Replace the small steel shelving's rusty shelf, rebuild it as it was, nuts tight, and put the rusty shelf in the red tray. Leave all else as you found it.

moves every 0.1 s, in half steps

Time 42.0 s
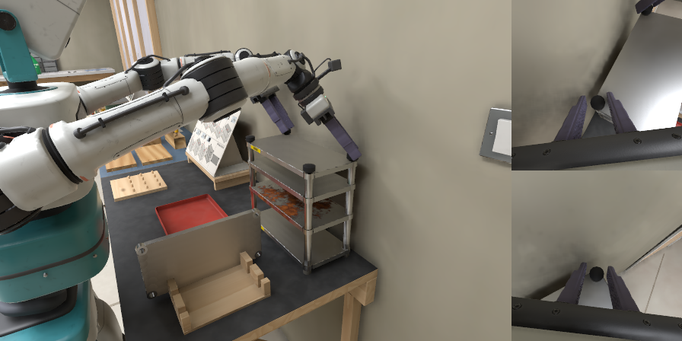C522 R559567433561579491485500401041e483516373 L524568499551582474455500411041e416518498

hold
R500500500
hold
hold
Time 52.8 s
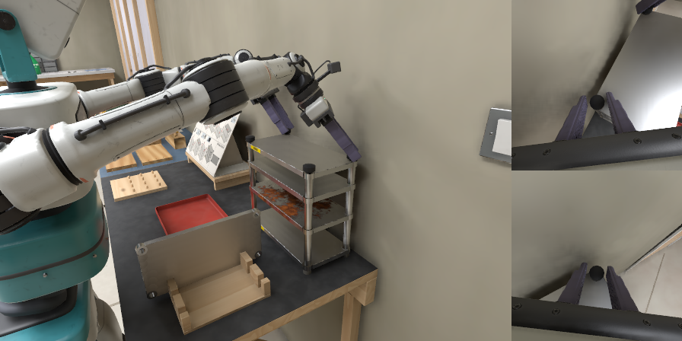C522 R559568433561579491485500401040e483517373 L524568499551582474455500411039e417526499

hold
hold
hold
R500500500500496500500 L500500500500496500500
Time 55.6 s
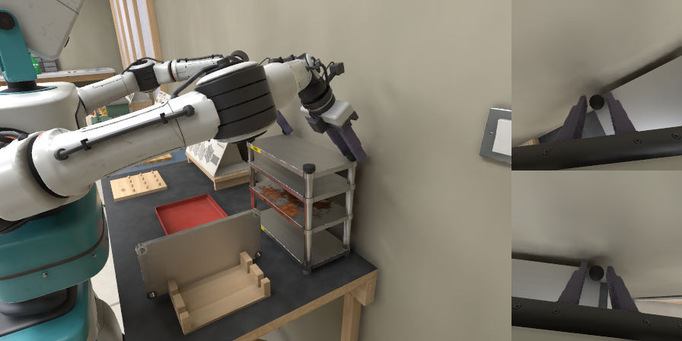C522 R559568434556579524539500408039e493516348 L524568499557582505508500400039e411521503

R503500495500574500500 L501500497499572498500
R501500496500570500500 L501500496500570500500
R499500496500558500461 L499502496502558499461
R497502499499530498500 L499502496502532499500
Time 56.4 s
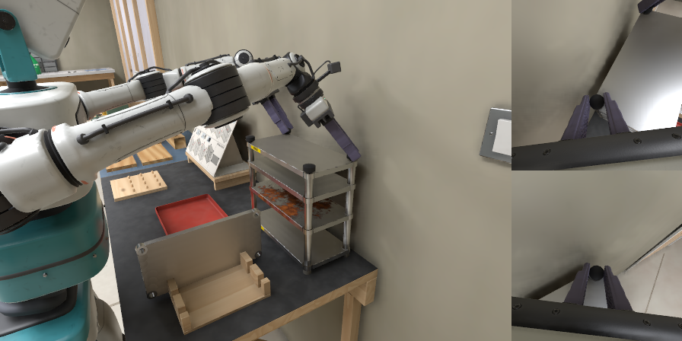C522 R559568433561579491485500401028e484518373 L523568499551582474455500411029e417527499

R501500502500488500500 L501498502500488500500e490490509
R501500504500462500500e528476435 L503498501500462500500
R499500504501440502500 L501498504500440500500
R499500504501428502500 L501498504500430500500
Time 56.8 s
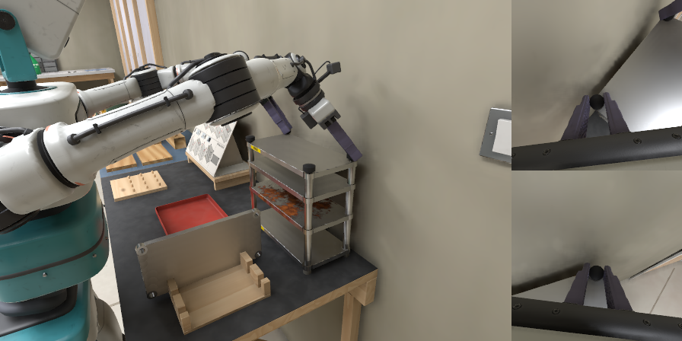C522 R559568434561579506511500401028e489515360 L524568499556582488480500402029e412524503

R499500504501424502500 L501498504500426500500
R497500505501422502500 L499498504500422500500e512456479
R497500503500420500500 L499498504500418500500
R497500503500420500500 L499500504500420500500
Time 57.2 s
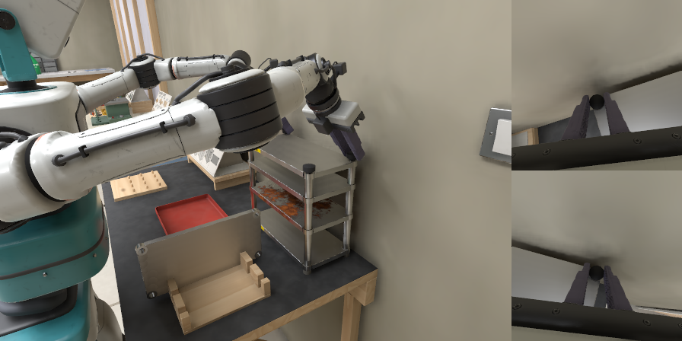C522 R559568435547579540565500424028e495519340 L524568500553582522538500408028e414516499

R497500503500424500500 L497500505500424500500
R497500503500428500500 L497498505500428500500e558488430
R497500503500432500500 L497500505500432500500
R496500501499440498511 L497500503500440500511
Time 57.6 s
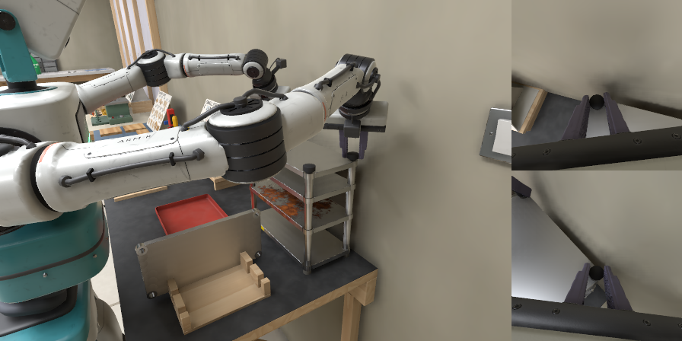C522 R558568435518579559595501470028e496527341 L523568501533582546581500442029e427514484

R496500501499466498500 L498498501500464500500
hold
hold
R502502499500500500500
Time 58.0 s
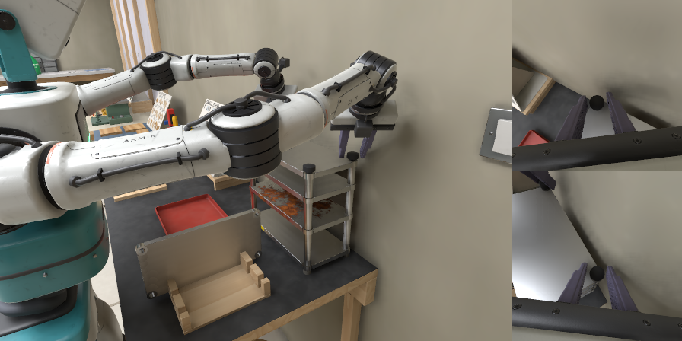C522 R557568435509579561599500485039e495528346 L523568501525582551590500456040e431515477

R502502499 L500504500
R502500499500506500500 L500504500500508500500
R504500499499532498500e505488456 L500502500500532500500
R504498499499556498500 L502498499500554500500
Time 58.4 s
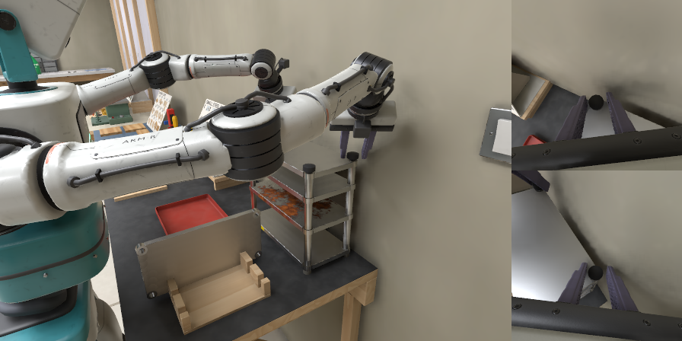C522 R558568435516579559597500475039e496527342 L523568501531582548584500446040e428514482

R499498498500564500500 L501498497497564499500e440494575
R502500499501570502500 L503500497497570499500
R504502499501574502500 L503502497500574500500
R504500499500576500500 L501502496500576500500e453520550
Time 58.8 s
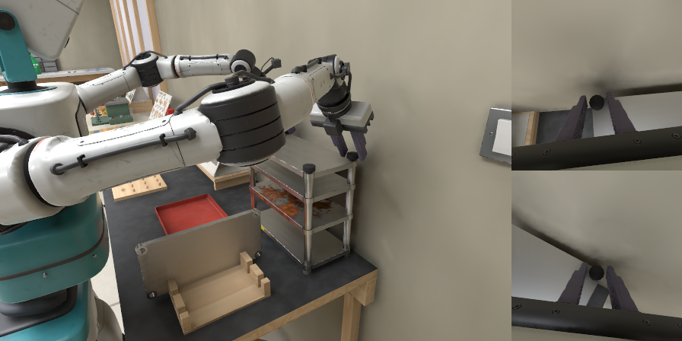C522 R559568435543579543571500430039e495520339 L524568500551582526545500411040e415516498

R505498494500578500500 L501500496500578500500
R503498495502578499500e477470582 L501500496500578500500
R503500495500576500500 L501500496500576500500
R501500496500572500500 L501500496500572500500
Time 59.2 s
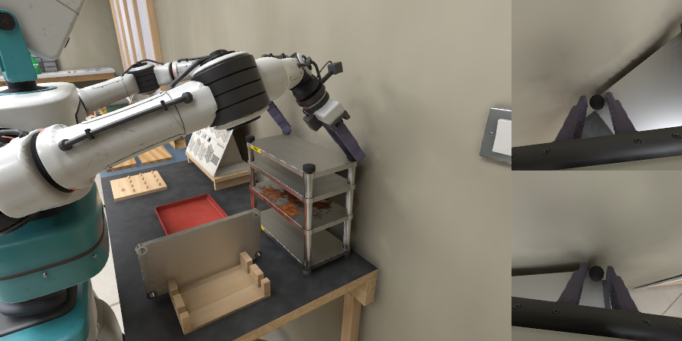C522 R560568434560579512520500402039e490514356 L524568499557582493488500401040e411522503

R501502496500568500461 L501502496500568500461
R499500496500548500500 L499502496502548499500
L499500498502520499500
hold
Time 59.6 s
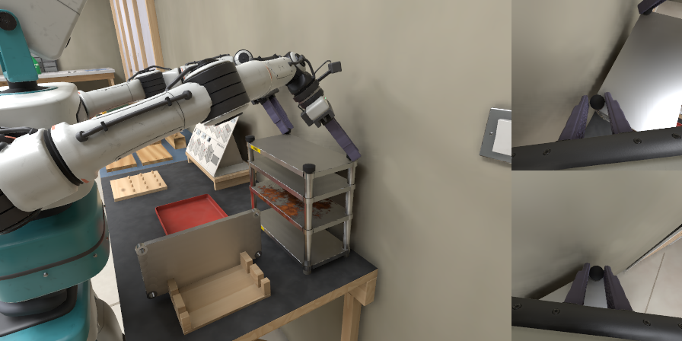C522 R559568433561579491485500401028e484517373 L524568499551582474455499411029e417526499

R500498500500500500500
hold
R500498500500498500500
R501500502500478500500 L501498502500478500500
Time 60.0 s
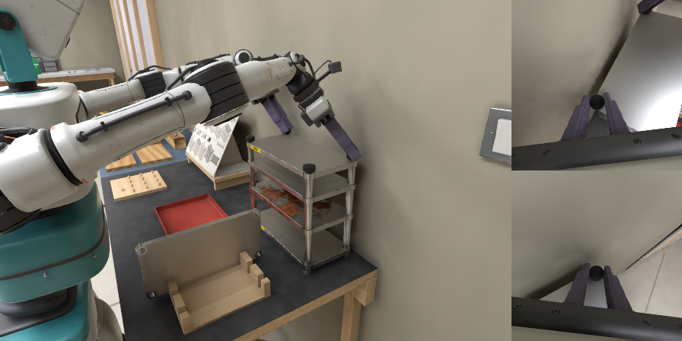C522 R559568433561579491485500401028e484517373 L524568499551582474455500411028e417526499

R501500502500452500500e536478415 L501498504500450500500
R499500503500434500500 L501498504500434500500e463468522
R499500504500426500500 L499498504500428500500
R497500505500422500500 L499500504500424500500
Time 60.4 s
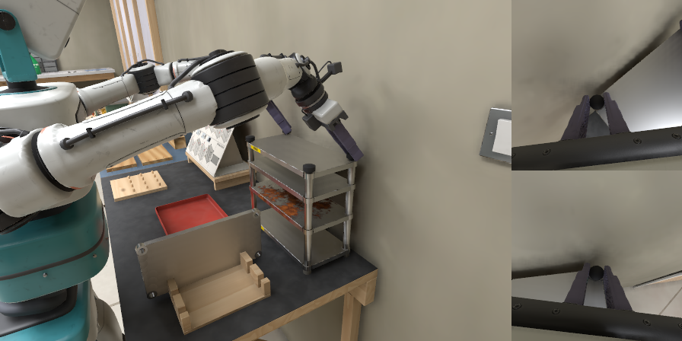C522 R559568434559579519530500405028e491514352 L524568499558582500500500400028e410520503

R497500505500420500500 L499500504498420501500
R497500503500420500500 L497500505498420501500
R497500503500422500500 L497500505500422500500e552472444
R497500503500424500500 L497500503498424501500
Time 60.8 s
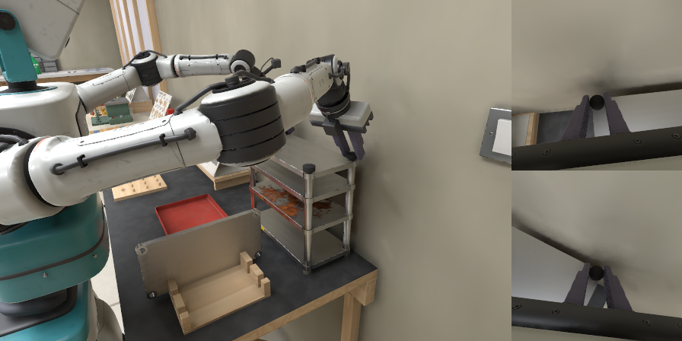C522 R559568435537579549579500439028e495522337 L524568500547582532556500417028e418513494

R497500503500430500500 L497500503498428501500
R496500501499434498500 L497500503500434500500
R496500501499450498511 L496500501500450500511
R498500501499476498500 L498500501500476500500
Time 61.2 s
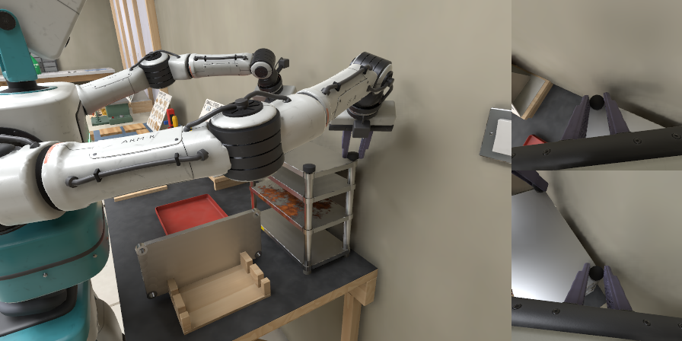C522 R558568435510579561598501483028e496528345 L523568501526582551589500453028e431515478

hold
hold
hold
hold
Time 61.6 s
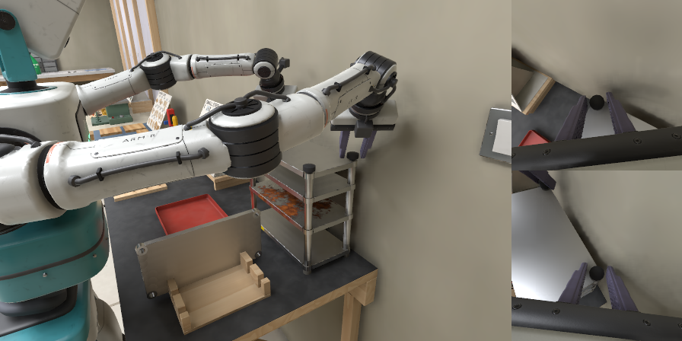C522 R558568435509579561599500485039e495528346 L523568501525582551590500456039e431515477

R502500499500516500500 L502500499500516500500
R504500499500542500500e504482453 L502500499500542500500e457482557
R502498499500560500500 L501498497499560498500
R500498500500566500500 L501498497499568498500
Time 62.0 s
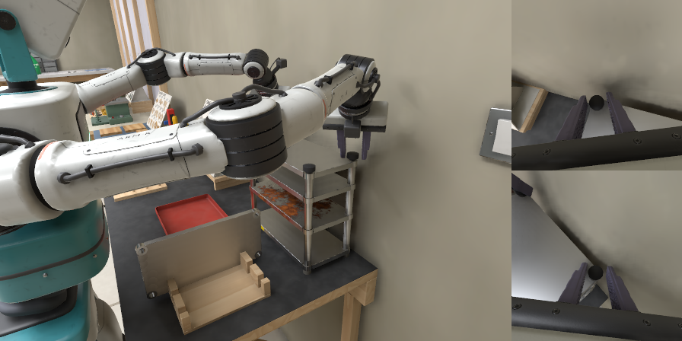C522 R558568435526579556591500459039e496524338 L523568501539582543574500433039e424513488

R502500499500572500500 L503500497498572501500
R505500496501576502500 L503502497498574501500e446516556
R503500497503576501500 L501502496500576500500
R503500497500578500500e478466572 L501500496500578500500
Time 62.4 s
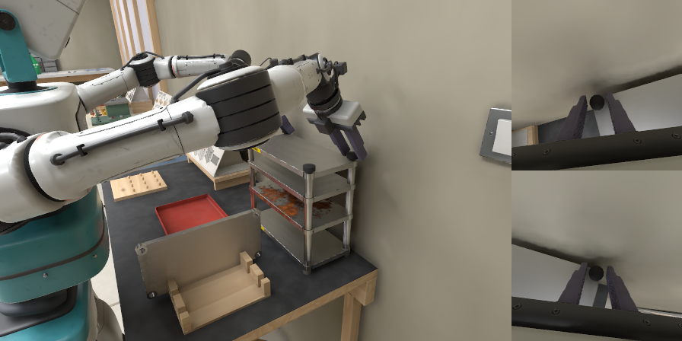C522 R559568434551579534555500417039e494516343 L523568500555582515526500404039e412516501

R503500495500578500500 L501500497500578500500
R503498495500574500500 L501500497500574500500
R501500496500570500500 L501500496500570500500
R499500496500562500500 L500500494502562499500
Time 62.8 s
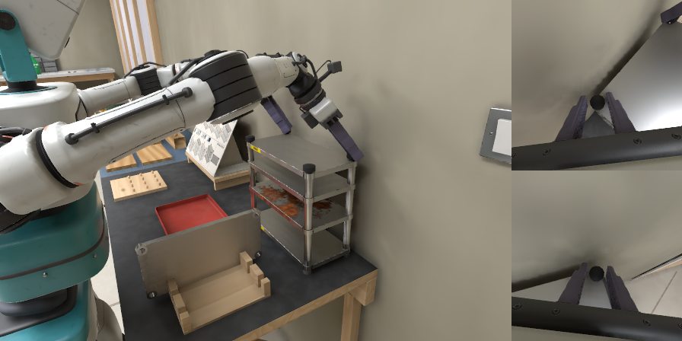C522 R560568433561579501501500400039e487514364 L524568499555582482471499404039e413524502

R497500497500536500500 L499502496502538499500
R497502499500512500500
hold
hold
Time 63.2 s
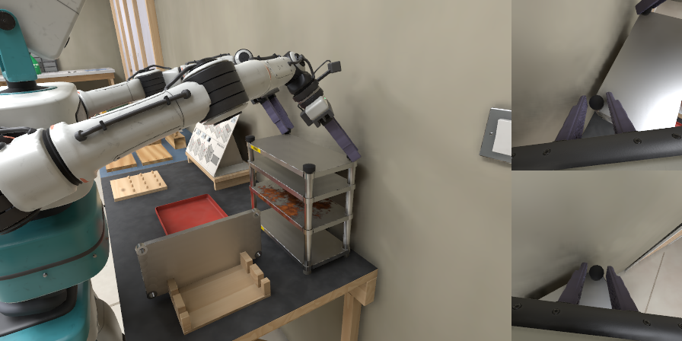C522 R559568433561579490484500401039e483517373 L523568498551582474455500411039e417526499

hold
hold
hold
L499500503
